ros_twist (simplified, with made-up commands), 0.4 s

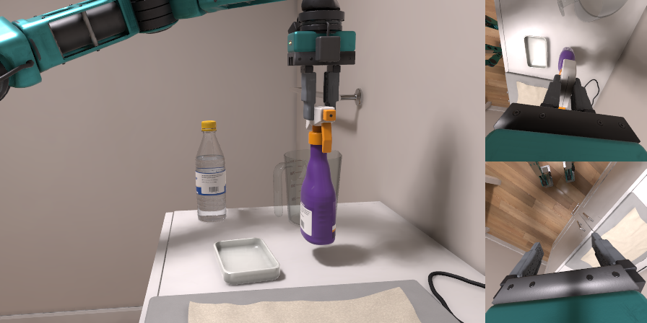R 345 38 289, 0 0 -100, 0 100 0, 94. L 395 608 252, -1 0 -100, 69 73 0, 24. Camera 740 -4 318, -63 75 -20, 77 64 -2

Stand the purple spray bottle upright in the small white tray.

right_twist: {linear: {x: 0.000, y: 0.000, z: 0.000}, angular: {x: 0.00, y: 0.00, z: 0.00}}
right_gripper: {position: 0.094}
left_twist: {linear: {x: -0.101, y: -0.128, z: 0.005}, angular: {x: 0.01, y: 0.00, z: 0.12}}
left_gripper: {position: 0.016}
